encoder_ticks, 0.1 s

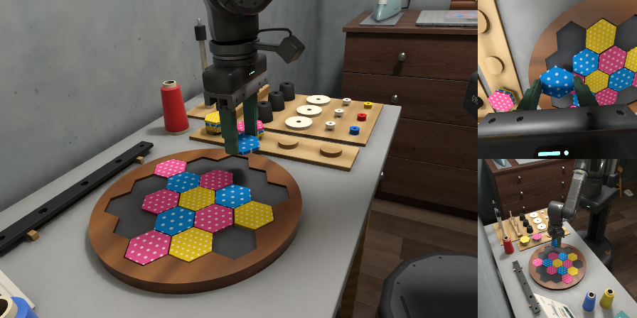R joints -20 54 75 0 51 43, 617 129 89, -1 -1 -100, 39 92 -1, 54. Torso joints 508. Camera 556 608 334, 12 -85 -51, -99 -10 -7
1824,2666,2900,2045,2629,2533,54,508

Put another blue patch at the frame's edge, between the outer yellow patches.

1770,2684,2867,2049,2642,2584,50,508
